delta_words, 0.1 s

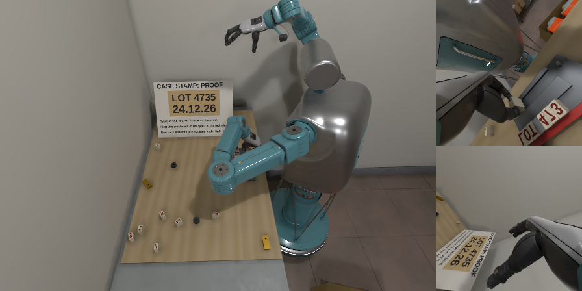R 86 402 952, -29 89 35, -95 -30 -4, 96, tips 15 -12 123, 21 106 124, 4 106 125. L 138 850 792, -17 95 26, -98 -17 -4, 10, tips 15 -30 124, 15 -65 125, 7 -44 67. Base. Camera 925, -1 72 70, 100 1 0

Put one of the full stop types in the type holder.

R right 0 L down 14 away 1 tipaway 0 close 10t500495499i500504499m500500500 B500500500
